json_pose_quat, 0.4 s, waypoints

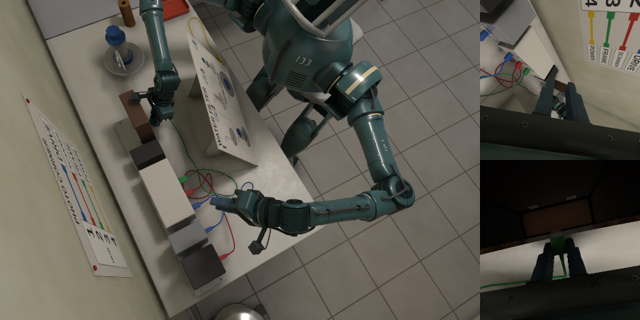R 498 -208 52, 34 -8 -94, -22 -98 0, 20. L 566 206 303, 43 -72 -55, 21 -51 83, 19. Base. Camera 692 340 1134, -28 -21 -94, -74 67 7
{"right": {"position": [0.498, -0.208, 0.052], "rotation": [0.021, 0.978, -0.110, 0.175], "gripper": 0.020}, "left": {"position": [0.566, 0.206, 0.303], "rotation": [0.450, 0.858, 0.199, 0.144], "gripper": 0.019}, "base": [0.000, 0.000, 0.000]}

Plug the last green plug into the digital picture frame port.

{"right": {"position": [0.501, -0.209, 0.053], "rotation": [0.021, 0.977, -0.110, 0.183], "gripper": 0.000}, "left": {"position": [0.567, 0.206, 0.302]}}
